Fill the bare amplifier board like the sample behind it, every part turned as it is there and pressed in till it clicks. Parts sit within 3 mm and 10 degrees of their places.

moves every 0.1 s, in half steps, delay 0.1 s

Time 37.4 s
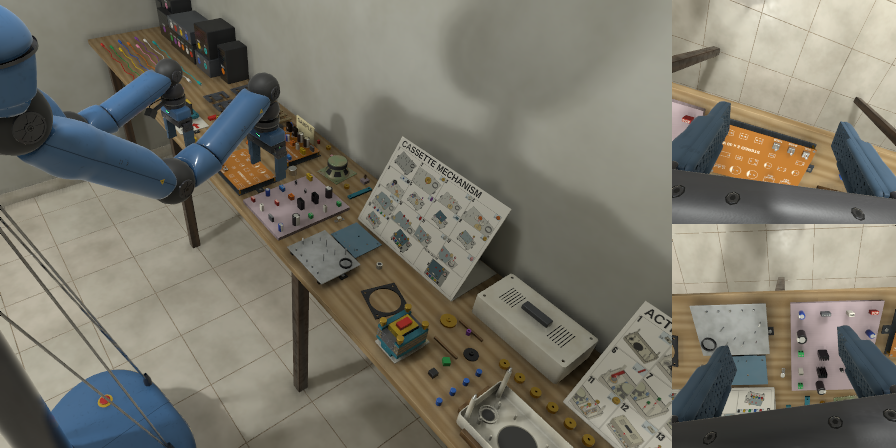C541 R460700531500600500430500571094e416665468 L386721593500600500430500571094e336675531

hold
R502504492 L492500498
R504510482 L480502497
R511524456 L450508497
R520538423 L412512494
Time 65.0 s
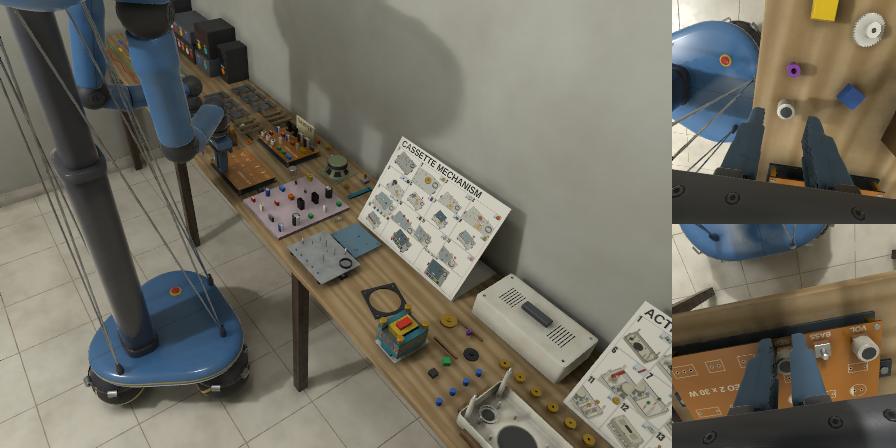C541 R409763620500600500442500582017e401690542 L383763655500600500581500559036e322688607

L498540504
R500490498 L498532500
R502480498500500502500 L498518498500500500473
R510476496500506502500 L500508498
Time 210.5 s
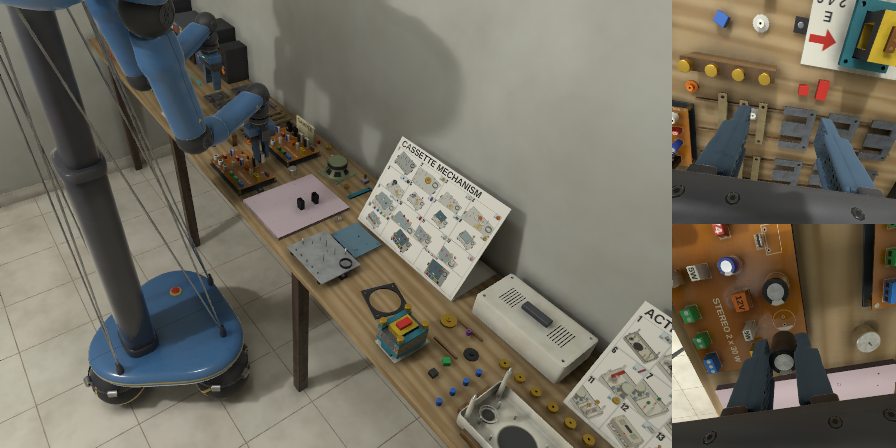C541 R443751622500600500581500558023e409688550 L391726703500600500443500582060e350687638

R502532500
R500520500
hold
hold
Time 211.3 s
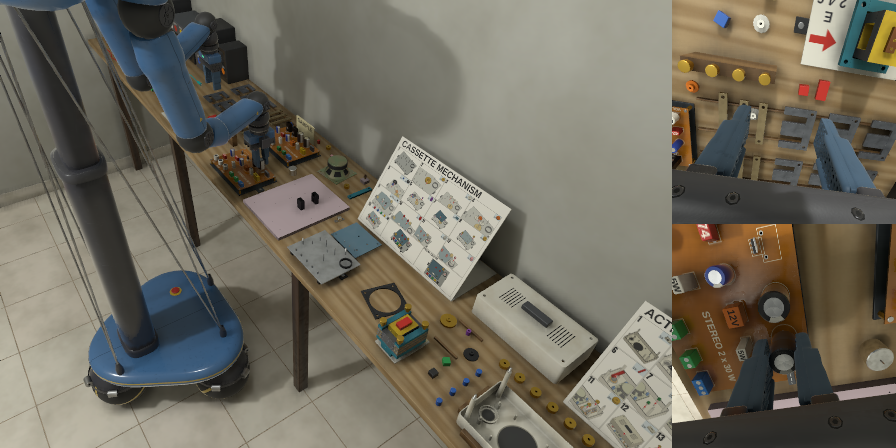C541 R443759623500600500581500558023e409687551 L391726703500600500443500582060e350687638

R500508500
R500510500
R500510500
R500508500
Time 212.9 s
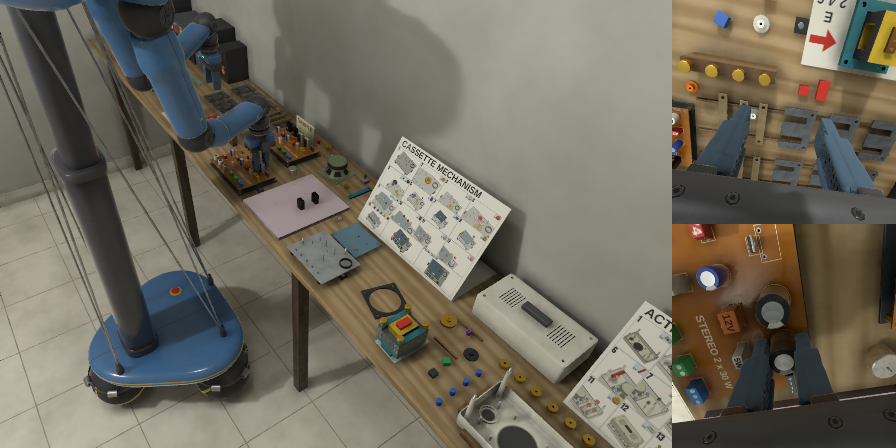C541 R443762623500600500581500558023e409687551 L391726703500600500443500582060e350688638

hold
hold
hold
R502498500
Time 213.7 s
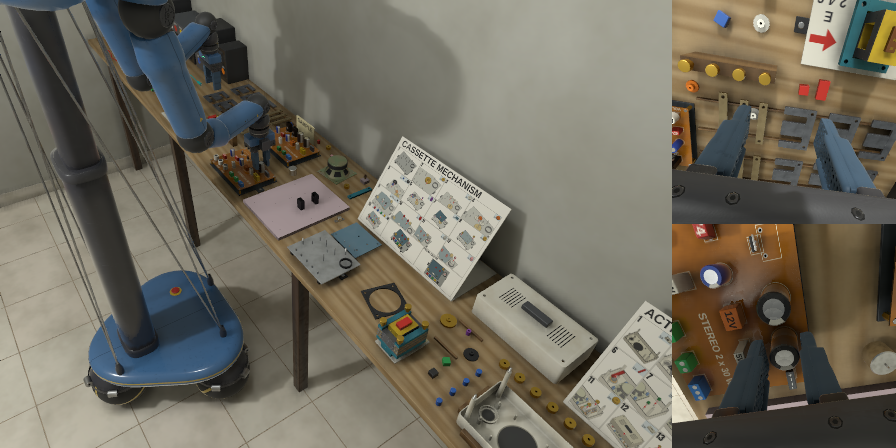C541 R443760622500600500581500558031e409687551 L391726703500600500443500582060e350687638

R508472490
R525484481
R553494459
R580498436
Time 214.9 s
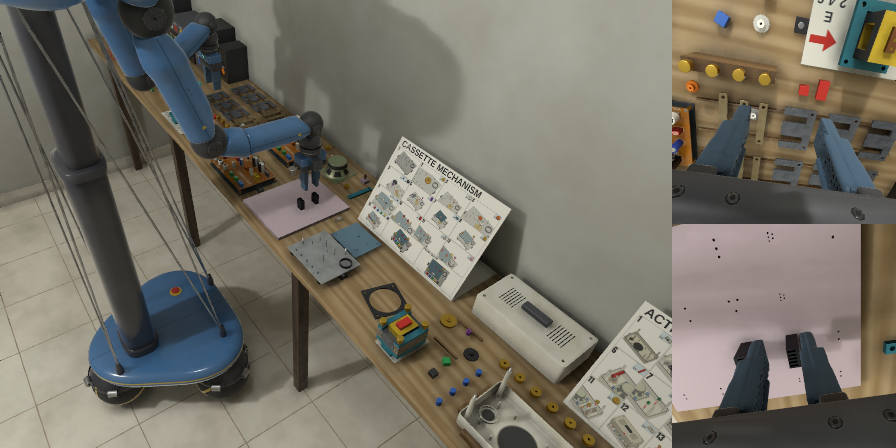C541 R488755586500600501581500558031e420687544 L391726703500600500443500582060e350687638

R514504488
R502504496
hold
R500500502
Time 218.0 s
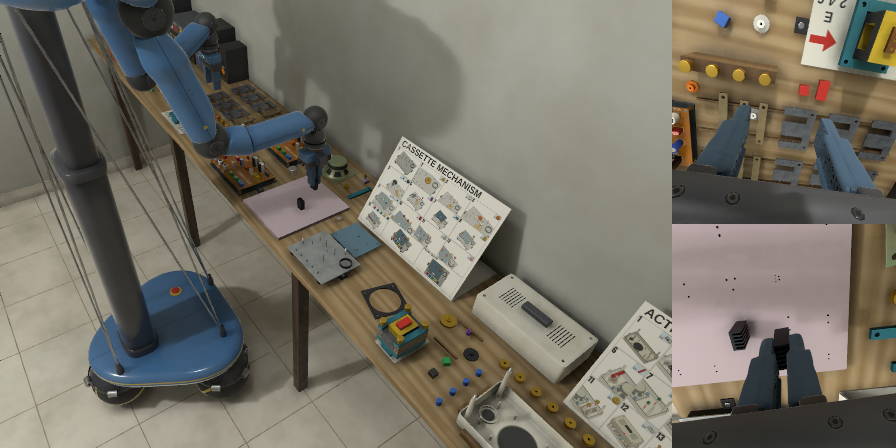C541 R489749585500600500576500565013e421687544 L391726703500600500443500582060e350687638

R434500566500408500500
R428500570500404500500
R428500572502402500500
R430498572502402502500
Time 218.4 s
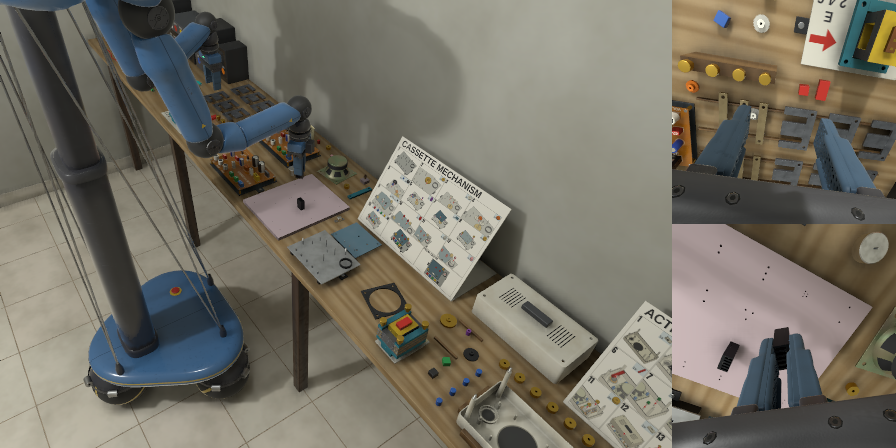C541 R473748601501600499510501599013e415687546 L391726703500600500443500582060e350687638

R430498570500402502500
R428500570500402500500
R428500572500402500500
R428500572500402502500
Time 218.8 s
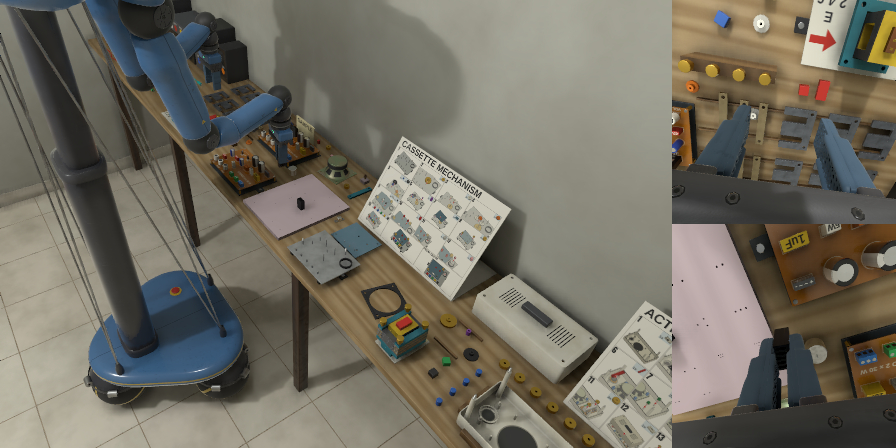C541 R459748615501600500446501584013e413687550 L391726703500600500443500582060e350687638

R430498572500402502500
R430500570502402502500
R430500570502402500500
R430498570500402500500
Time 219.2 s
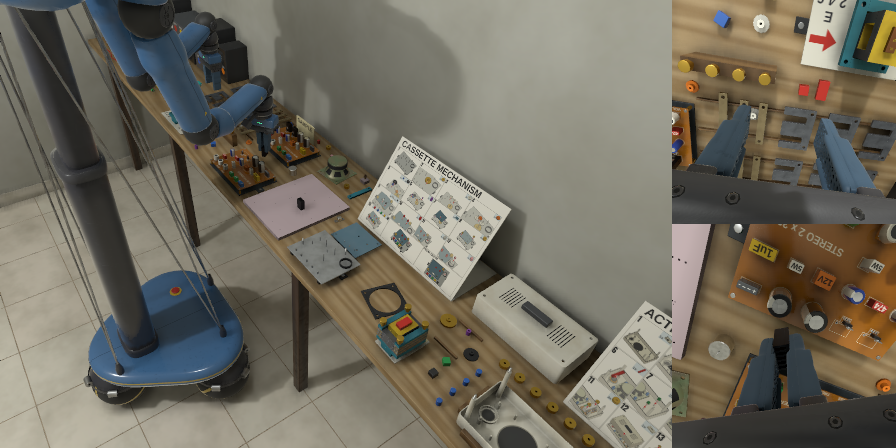C541 R444748631500600500403500524013e412685558 L391726703500600500443500582060e350687638

R432498566500406500500
R438500560502416502500
R457506543500440502500
R477514523500466500500
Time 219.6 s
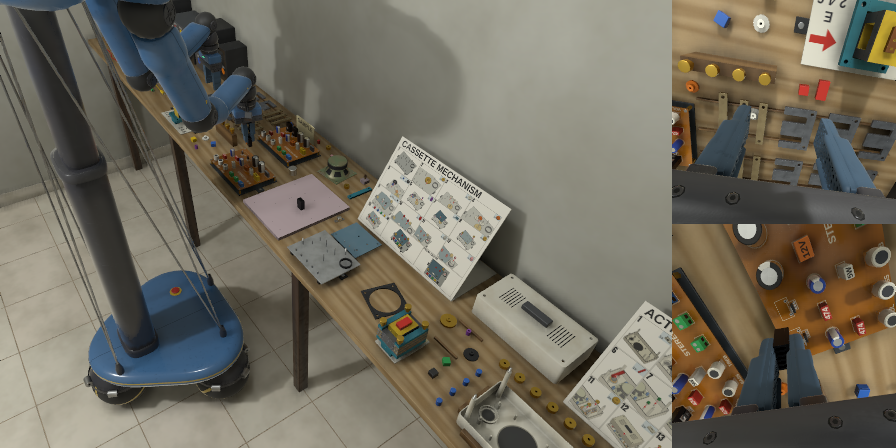C541 R429748646500600500411500455013e409681569 L391726703500600500443500582060e350687638

R492528510502486500500
R498540502
R500532498
R500520498
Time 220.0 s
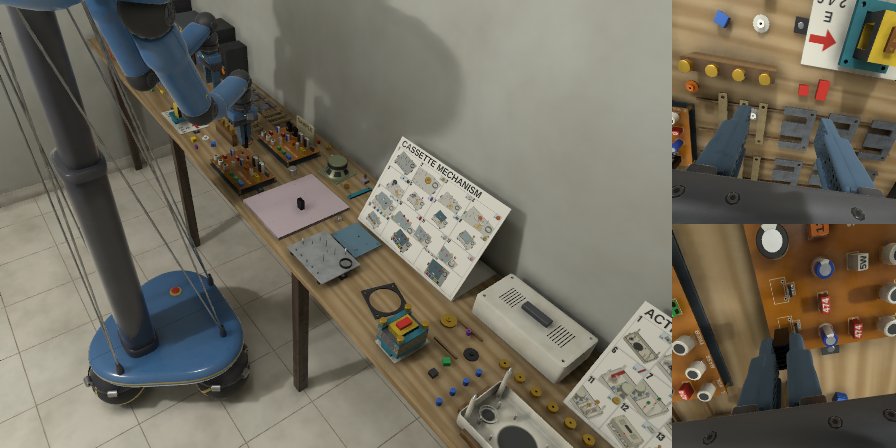C541 R425754650500600500419500441013e409679573 L391726703500600500443500582060e350687638

R500510500500500500500
hold
hold
hold
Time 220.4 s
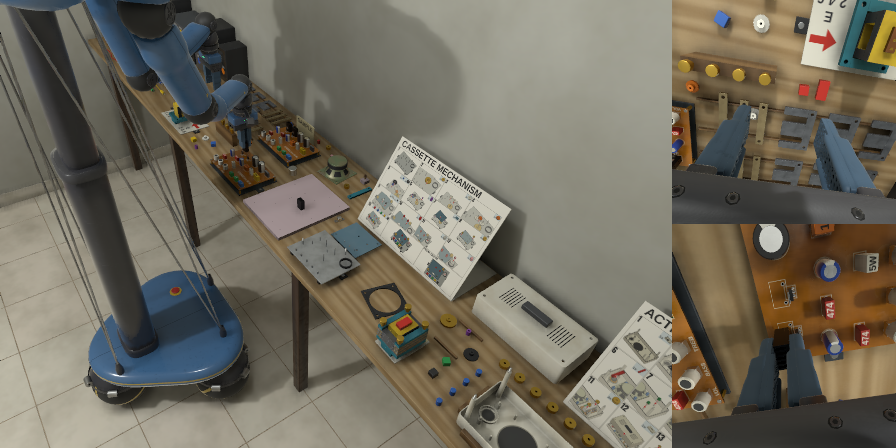C541 R426757650500600500419500441013e409679574 L391726703500600500443500582060e350687638

hold
R498502498
R496508496
R496510496
R498510500
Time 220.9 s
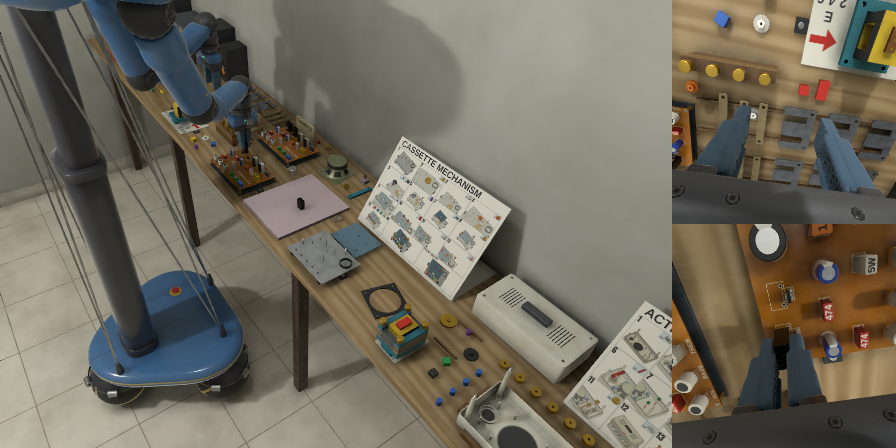C541 R425758649500600500419500441013e409679574 L391726703500600500443500582060e350687638

R500510500
R500514500
R500518500
R500524500
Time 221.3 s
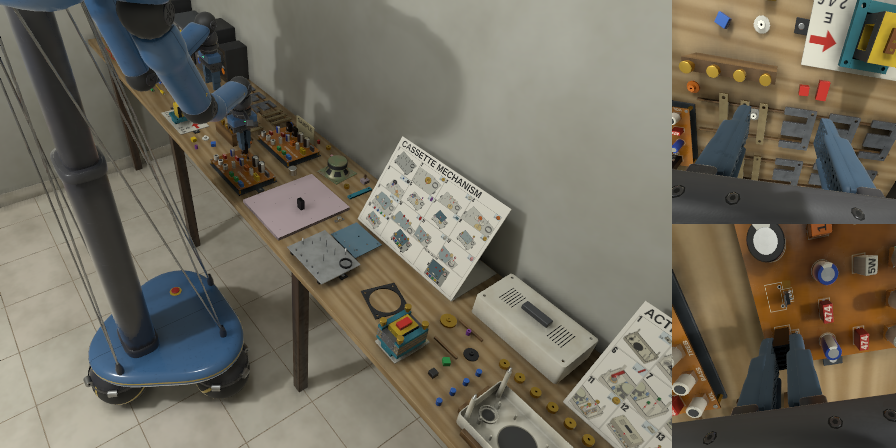C541 R425759649500600500419500442013e409678574 L391726702500600500443500582060e350687638

R500528498
R498534498
hold
R502502504
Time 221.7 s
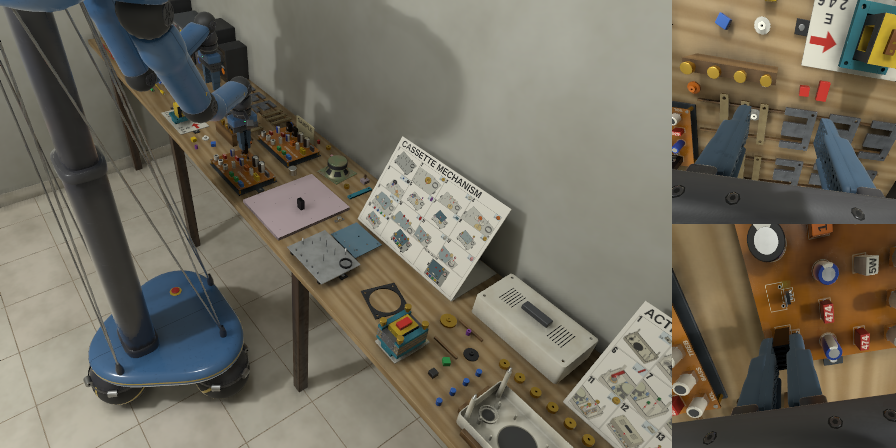C541 R425759649500600500419500442013e409678575 L391726702500600500443500582060e350687638

hold
hold
R500502500500500500500
hold
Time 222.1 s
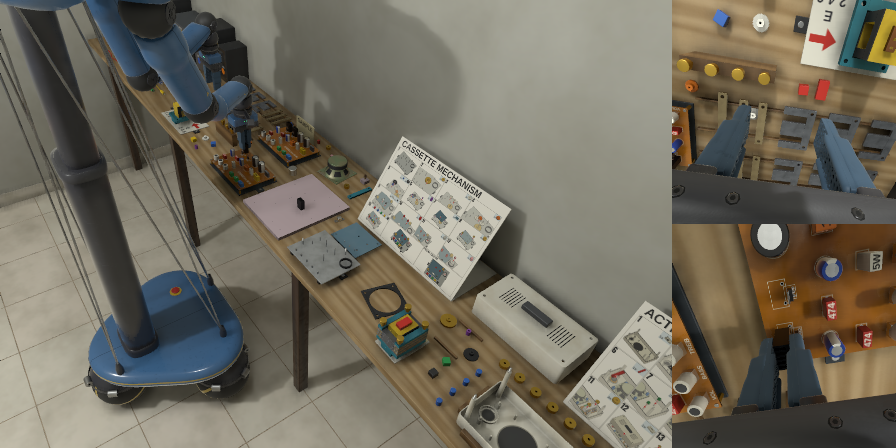C541 R425759650500600499419499441013e409678575 L391726703500600500443500582060e350688638

hold
R500500500
R500496500
R500496496
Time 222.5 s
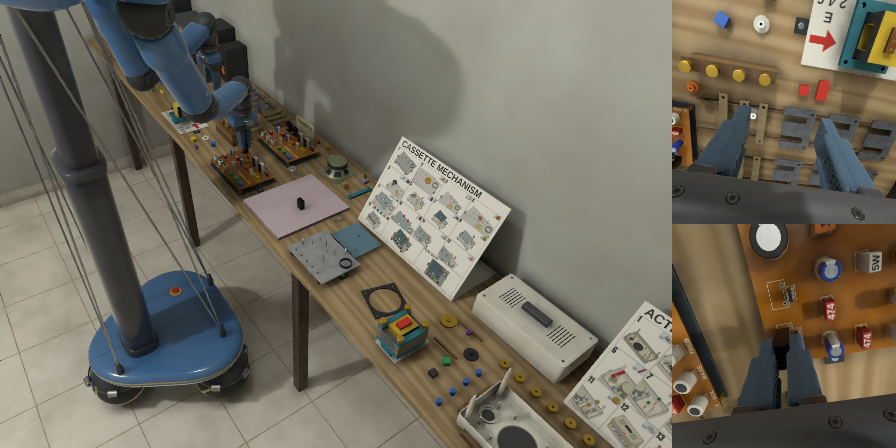C541 R425759650500600500419500441013e409678575 L391726703500600500443500582060e350687638

R498498494
hold
R498498498
hold
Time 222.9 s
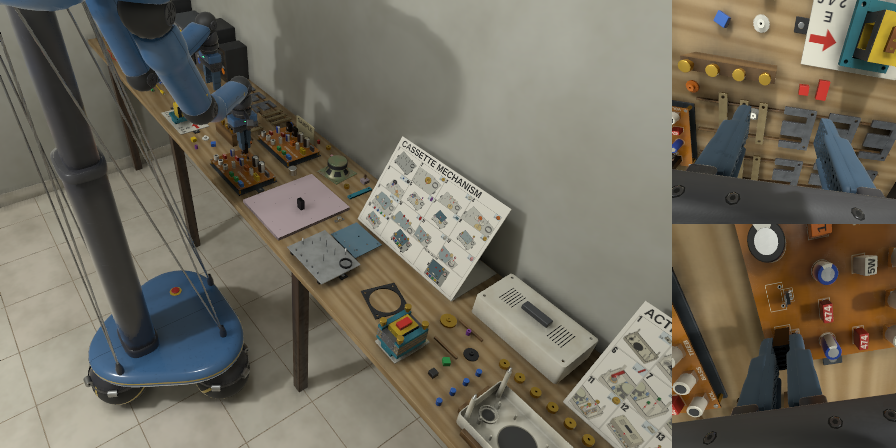C541 R425758649500600500419500441013e409679574 L391726703500600500443500582060e350687638

hold
R500500500
hold
hold
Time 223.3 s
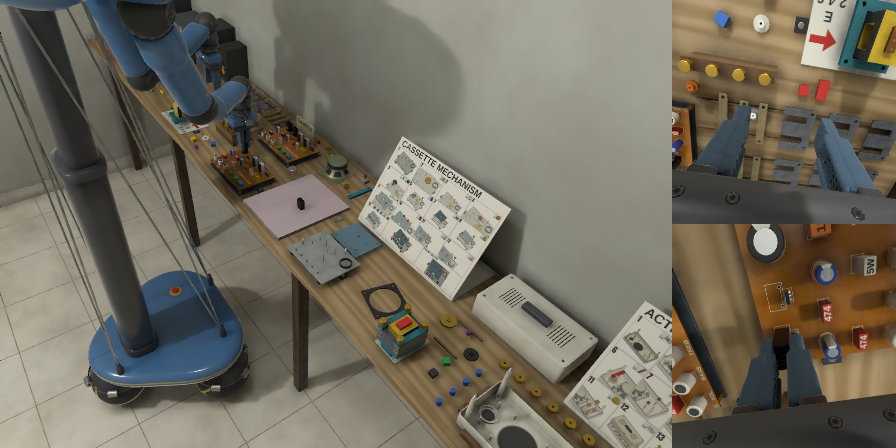C541 R425758649500600500419500441013e409679573 L391726703500600500443500582060e350687638

R498500500
hold
R500500500
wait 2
R500500500
R500500502
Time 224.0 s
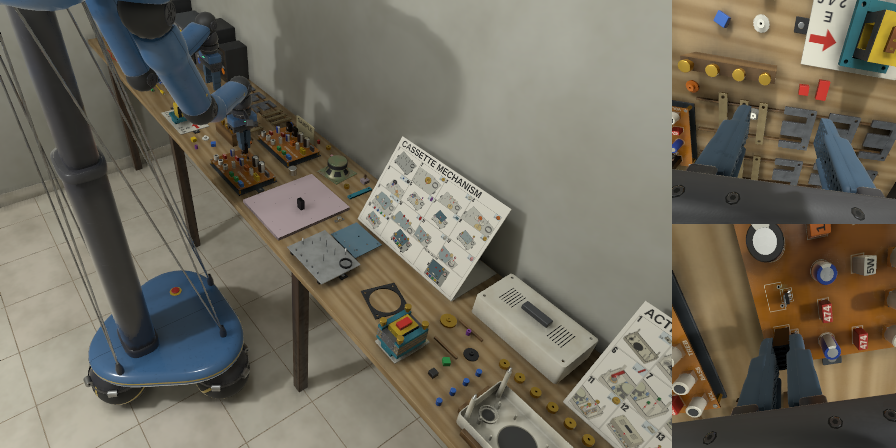C541 R425759649500600500419500441013e409679574 L391726703500600500443500582060e350687638

R500502502
R500506500
R500510500
R500510500
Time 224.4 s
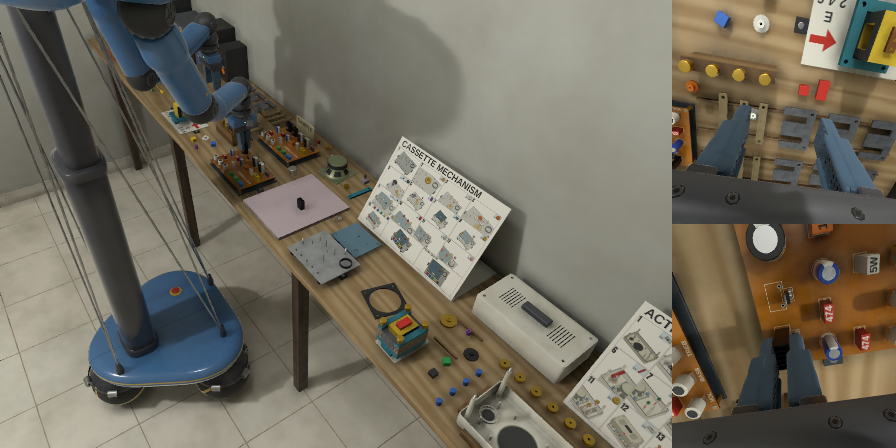C541 R425760649500600500419500441013e409678574 L391726703500600500443500582060e350687638

R500510498
R500514498
R500518496
R500524496
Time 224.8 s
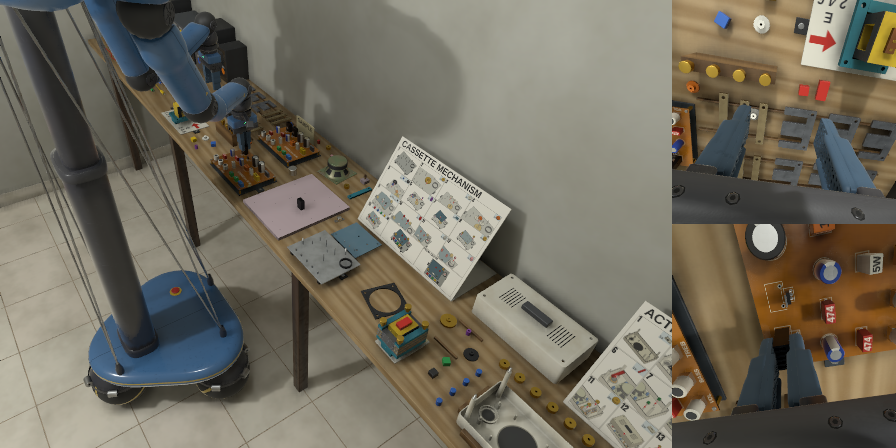C541 R425760649500600500419500441013e409678575 L391726703500600500443500582060e350687638

R500524496
hold
R500524496
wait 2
R500512496
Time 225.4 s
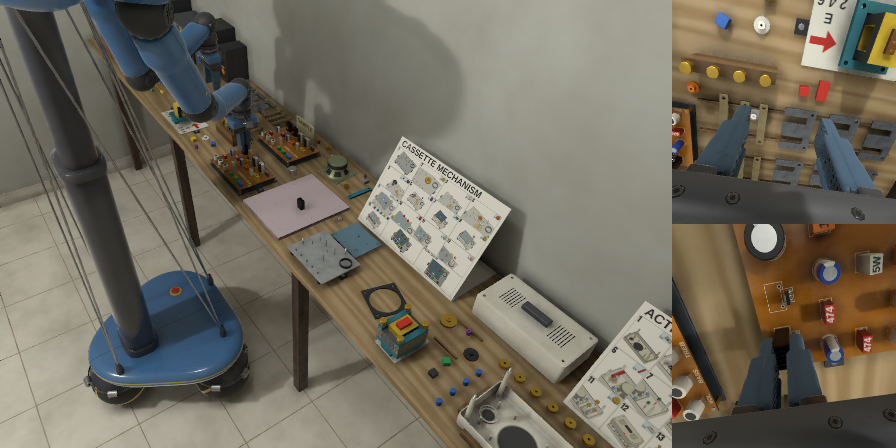C541 R425760649500600500419500441013e409678575 L391726702500600500443500582060e350687638

R500502496498500500510
R500500496498500500508
hold
hold
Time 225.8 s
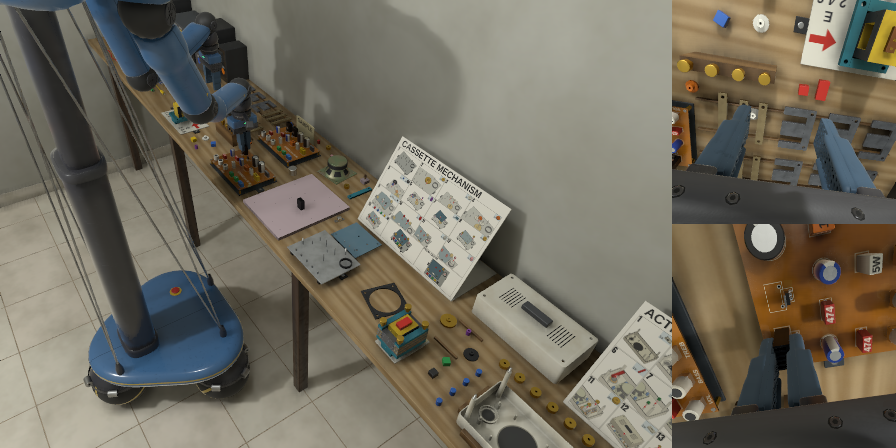C541 R425760649500600500419500441013e409679574 L391726703500600500443500582060e350688638

hold
hold
R500498502
R500490502
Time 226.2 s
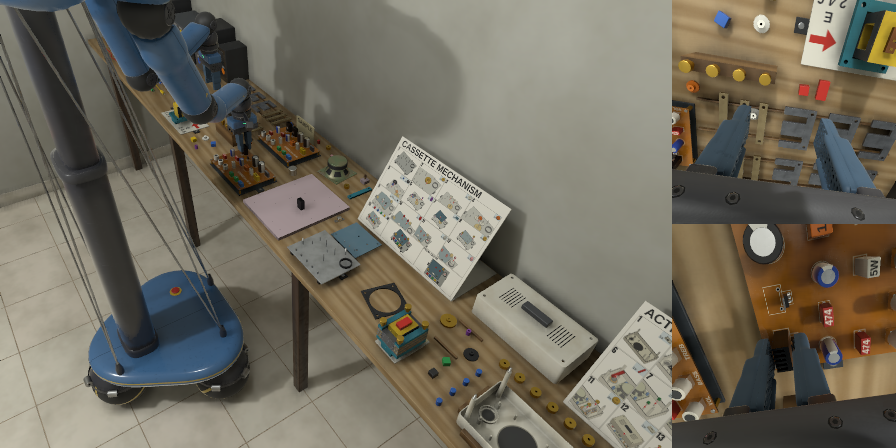C541 R425760649500600500419500441021e409679574 L391726703500600500443500582060e350687638

R500480498
R506474490
R517476478500500500509
R535486453
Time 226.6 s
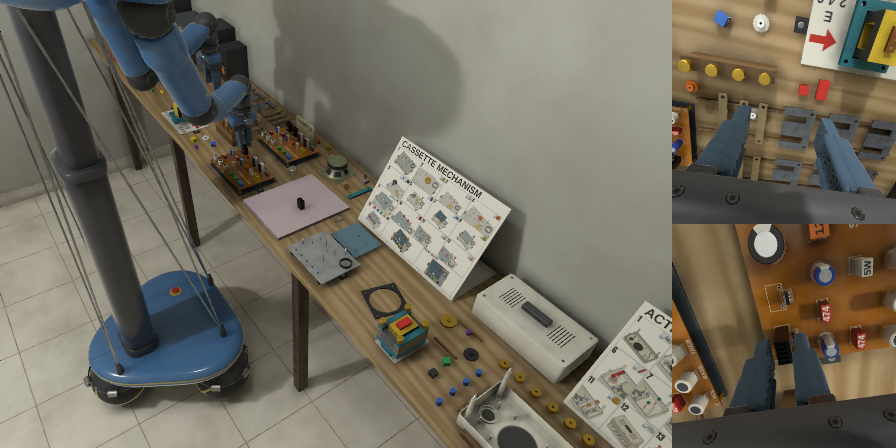C541 R425757648500600500419500441021e409680572 L391726703500600500443500582060e350687638

R552496427
R562500414
R566500410
R568500410
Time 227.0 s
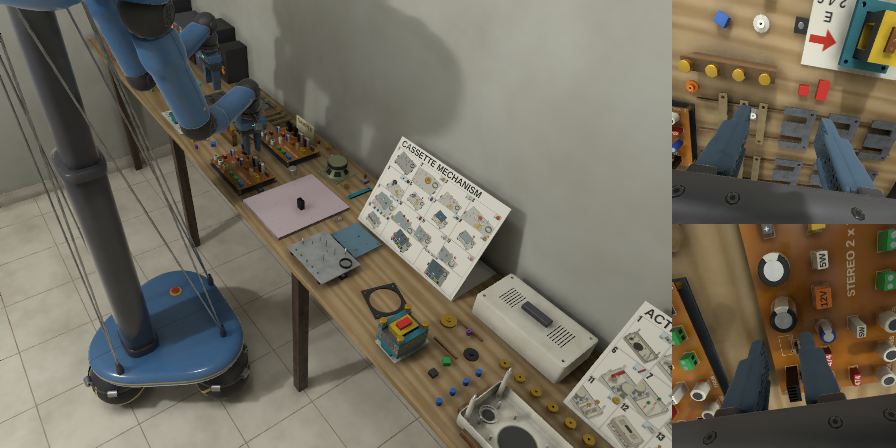C541 R436755634500600500419500441030e410685559 L391726703500600500443500582060e350687638

R568502410
R566502410
R566500410
R568500410
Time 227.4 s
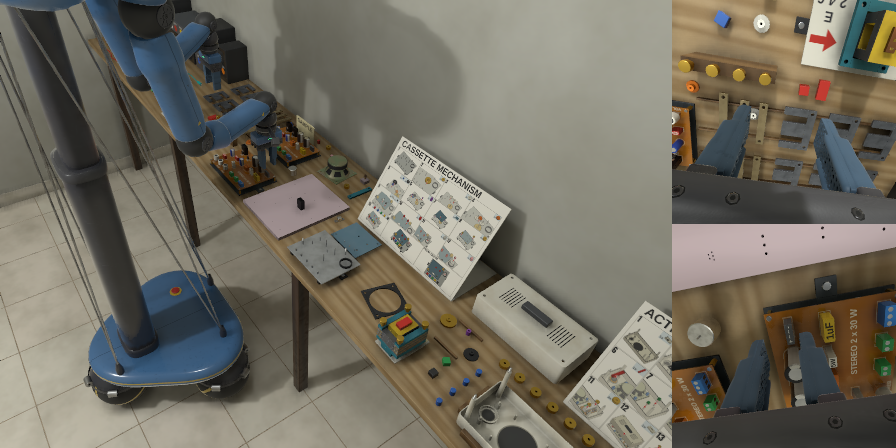C541 R451755614500600500419500441030e409688546 L391726703500600500443500582060e350687638

R568500410
R568500410
R568500410
R564500414
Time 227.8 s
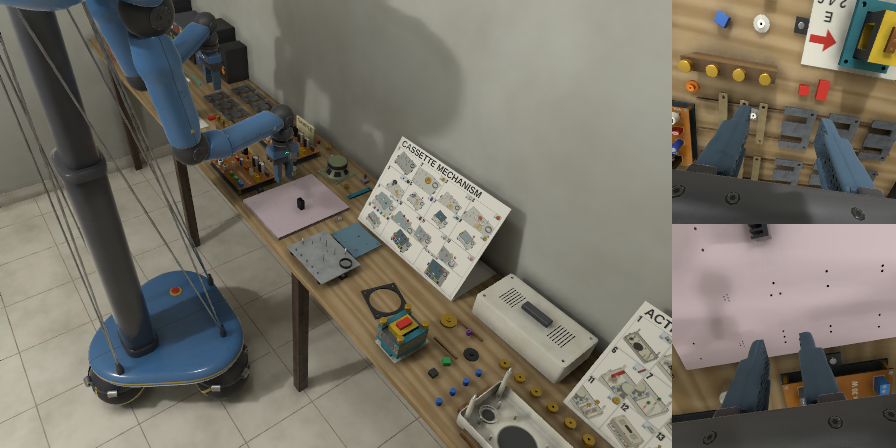C541 R466755593500600500419500441030e408689539 L391726703500600500443500582060e350687638

R558500422
R543504445
R525506471
R510504488
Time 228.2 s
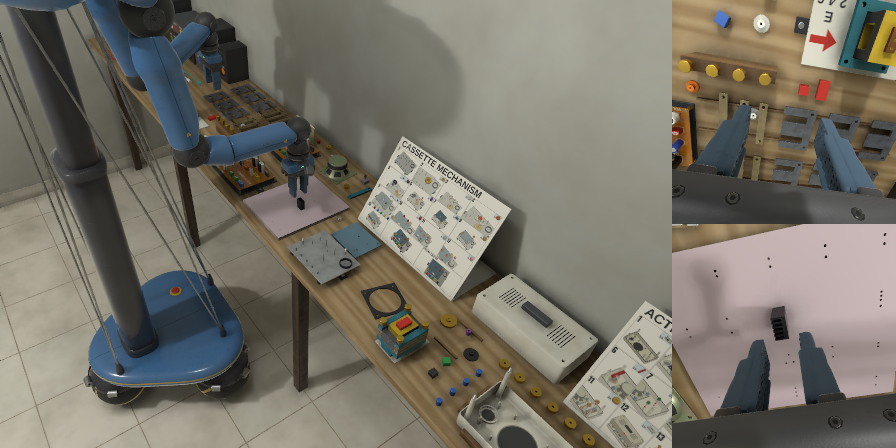C541 R478755577500600500419500442030e410689536 L391726703500600500443500582060e350687638

R502504498
hold
hold
R500500500
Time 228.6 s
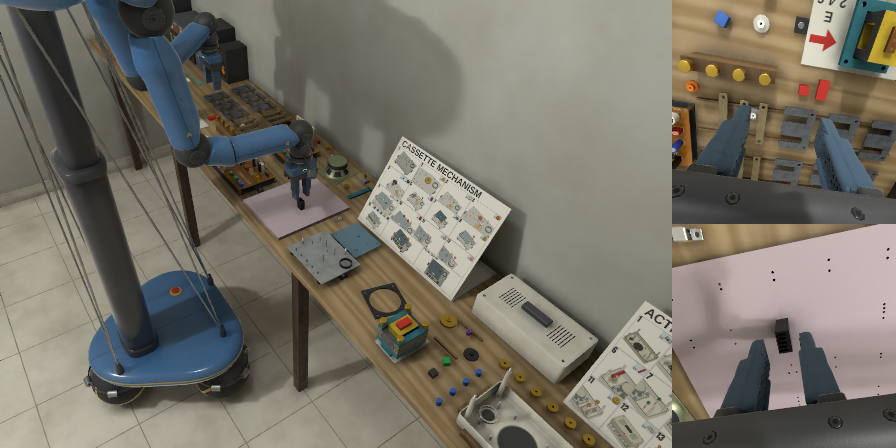C541 R479756575500600500419500441030e410689537 L391726703500600500443500582060e350687638

hold
L500500500
R500504500
R500512500
R500522500
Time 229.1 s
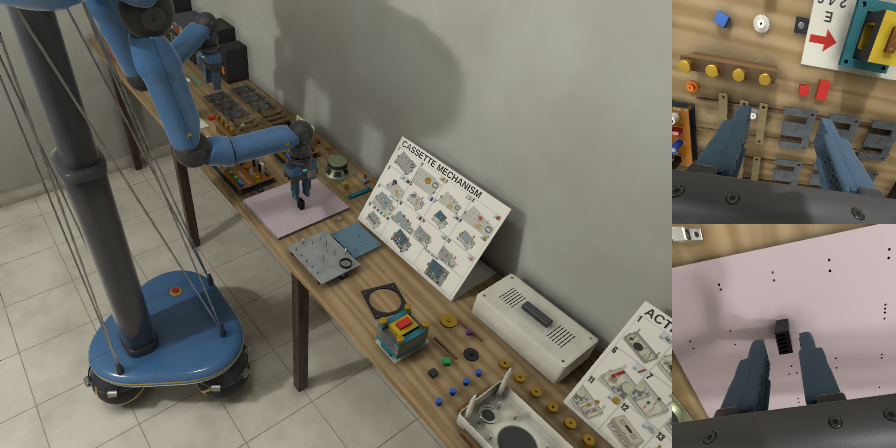C541 R479757575500600500419500441030e410689537 L391726703500600500443500582060e350687638

R500530500
R500526498
R500514498
R500504500
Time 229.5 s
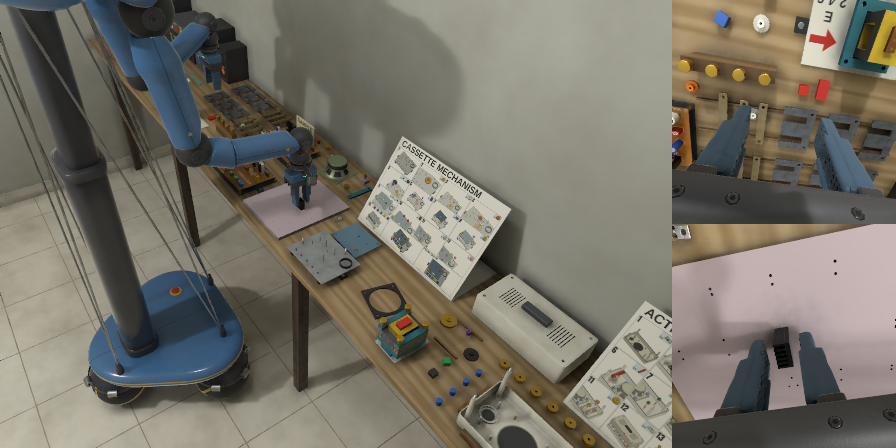C541 R480762575500600499419500441030e411689537 L391726703500600500443500582060e350687638

hold
R500500500500500500470
hold
hold
hold
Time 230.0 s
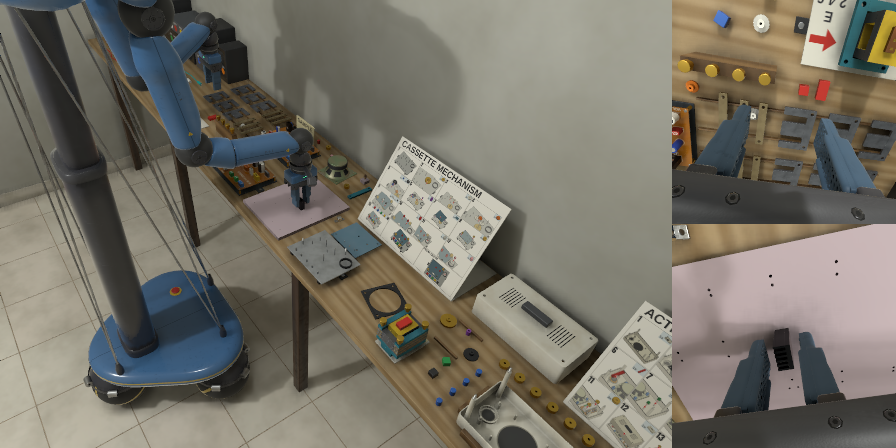C541 R480763575500600500419500441023e411689537 L391726703500600500443500582060e350687638

hold
hold
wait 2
R500488500
R500474500
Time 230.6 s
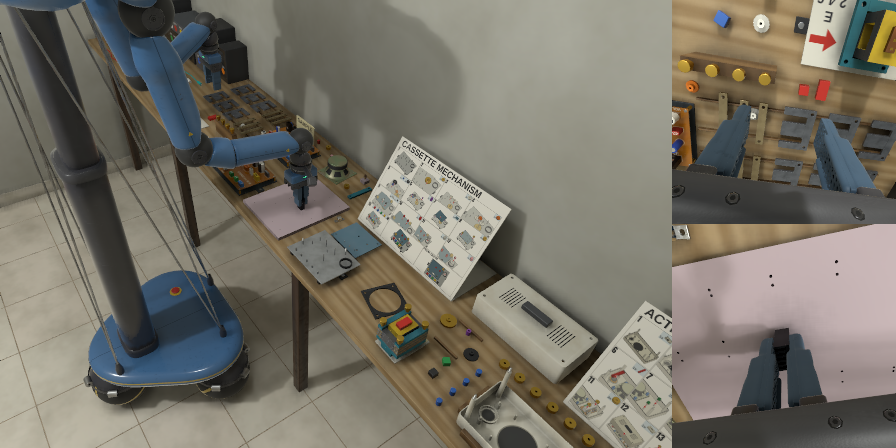C541 R480763575500600500419500441013e411689537 L391726703500600500443500582060e350687638

R500450500
R498434502
R492444510
R481466522
